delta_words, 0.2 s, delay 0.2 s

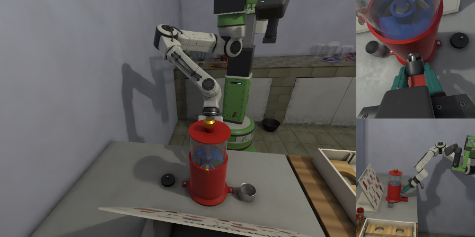R 90 428 480, -13 77 -63, -98 0 21, 35. Base. Camera 536, -4 51 86, 100 7 0

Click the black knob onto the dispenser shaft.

R left 2 near 10 close 34 B500500500
